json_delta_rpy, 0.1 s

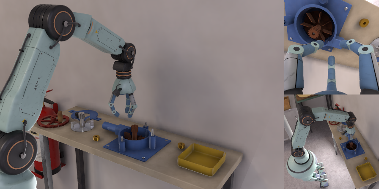R 493 -14 122, 1 0 -100, 19 98 0, 42, tips 0 -29 146, 25 14 146, -25 14 147. Base. Camera -453 -739 606, 78 53 -32, 56 -83 0

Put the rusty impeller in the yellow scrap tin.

{"arm": {"position": {"x": -2.0, "y": -13.5, "z": 0.8}, "rotation": {"roll": 0.0, "pitch": 0.3, "yaw": -0.9}}}
